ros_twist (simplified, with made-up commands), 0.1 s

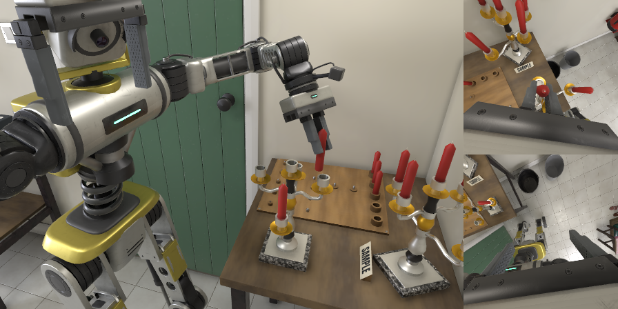R 285 -187 533, 0 0 -100, 0 -100 0, 110. L 452 204 307, 46 -25 -85, -48 -88 0, 17. Base. Camera 571 -433 648, -41 77 -50, 89 45 -3

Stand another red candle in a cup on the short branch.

right_twist: {linear: {x: 0.000, y: 0.000, z: 0.000}, angular: {x: 0.00, y: 0.00, z: 0.00}}
right_gripper: {position: 0.110}
left_twist: {linear: {x: 0.045, y: -0.023, z: -0.013}, angular: {x: 0.00, y: 0.00, z: 0.00}}
left_gripper: {position: 0.011}
cmd_vel: {linear: {x: 0.000, y: 0.000}, angular: {z: 0.00}}
